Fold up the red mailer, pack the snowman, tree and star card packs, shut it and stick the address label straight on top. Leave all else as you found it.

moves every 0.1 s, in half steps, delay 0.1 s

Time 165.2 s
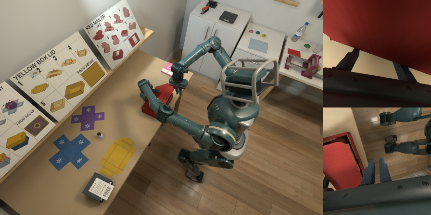C556 R545738434518598491587479455012e593674485 L492775456514595528456531416079e517709374

hold
hold
hold
R484492509500500500540 L498500498
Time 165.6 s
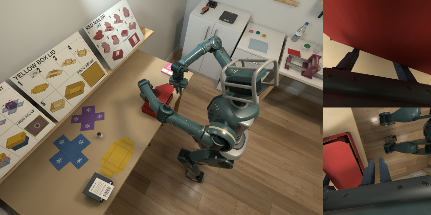C556 R545738434519598491587479455012e593674485 L492775456514595528456531416079e517709374

R465488517500500502540
R447496527500500502540
R433510534502500502538
R424516538
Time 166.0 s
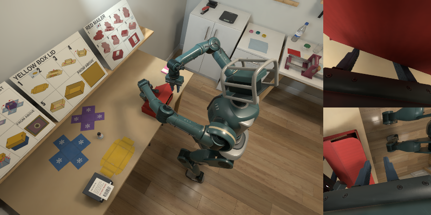C556 R537736438518598490587480455035e591675484 L491775455514595528456531416079e517709374

R426518537502500502500
R442532528
R465544517501500504500
R484546507506500510500e498508502 L500500498
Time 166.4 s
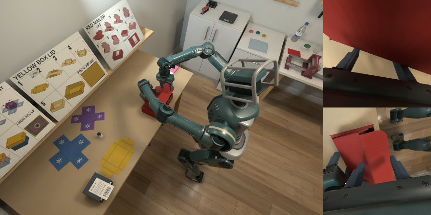C556 R523742445517598491587481455060e583682480 L491775455514595528456531416079e517709374

R498540502510500519500e512490511
R504536499515500526500e523480517
R506536499516500530500e525478516
R502538500516500530500
